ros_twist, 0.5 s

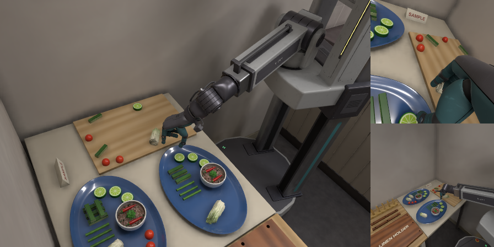R 597 223 95, 1 11 -99, 88 -47 -4, 28, tips 15 15 122, 15 80 123, 6 36 87, -8 31 78, -18 32 70. Base. Camera 804 892 879, -25 -67 -70, -96 26 9

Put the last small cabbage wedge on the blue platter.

twist: {linear: {x: 0.069, y: -0.191, z: -0.039}, angular: {x: 0.06, y: -0.03, z: 0.22}}
gripper: {position: 0.028}
thumb: {thumb_x: 0.000, thumb_y: 0.000, thumb_z: 0.000}
index: {index_x: 0.000, index_y: 0.000, index_z: 0.000}
middle: {middle_x: 0.000, middle_y: 0.000, middle_z: 0.000}
ring: {ring_x: 0.000, ring_y: 0.000, ring_z: 0.000}
little: {little_x: 0.000, little_y: 0.000, little_z: 0.000}
cmd_vel: {linear: {x: 0.000, y: 0.000}, angular: {z: 0.000}}
